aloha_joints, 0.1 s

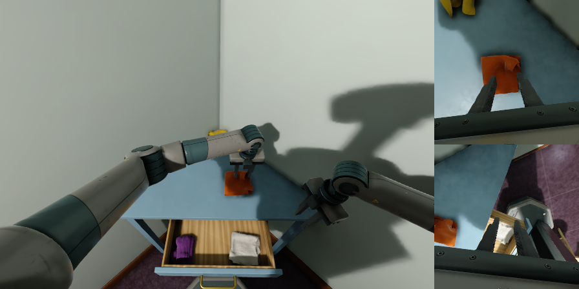R joints 23 62 -48 133 -118 87 -45, 368 -300 933, -4 14 -99, -97 -24 0, 35. L joints 57 -1 -81 74 -128 89 -106, 583 -115 883, 8 1 -100, 3 -100 0, 48. Torso joints 874. Base. Head 0 49. Camera 134 -4 1596, 66 0 -75, 0 -100 0
[1.001, -0.020, -1.407, 1.295, -2.243, 1.547, -1.845, 0.38, 0.406, 1.089, -0.842, 2.322, -2.052, 1.512, -0.786, 0.27, 0.874, 0.000, 0.000, 0.000, 0.000, 0.848]

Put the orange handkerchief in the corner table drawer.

[0.999, 0.080, -1.389, 1.386, -2.197, 1.570, -1.874, 0.38, 0.406, 1.090, -0.842, 2.323, -2.052, 1.512, -0.786, 0.27, 0.874, 0.000, 0.000, 0.000, -0.001, 0.848]
